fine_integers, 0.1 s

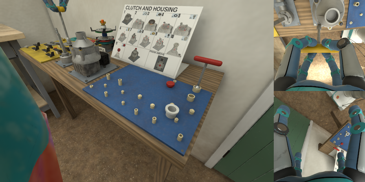R 383 -249 1301, 0 0 -100, 0 100 0, 126, tips 0 -73 123, 72 0 123, 0 72 123, -72 0 123. L 285 641 1063, -1 1 -100, 73 -68 -1, 19, tips 0 15 122, 15 0 122, 0 -17 122, -16 0 122. Base. Head 47 37. Camera 135 64 1088, 54 58 -61, 73 -68 0
38269,-24856,130102,-3,-31399,0,12610,0,-7256,12322,7237,0,12328,0,7238,12328,-7239,0,12327,28518,64101,106288,-28702,-12480,47,1867,0,1529,12204,1549,0,12175,0,-1678,12211,-1580,0,12191,0,0,0,8233,6531

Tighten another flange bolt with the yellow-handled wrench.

38279,-24872,130114,3,-31407,-3,12610,0,-7253,12323,7235,0,12329,0,7235,12329,-7235,0,12329,28592,63969,107766,-27474,-14919,-53,382,0,-208,11194,-614,800,10809,-200,339,11005,829,700,10686,-25,8,1,8221,6522
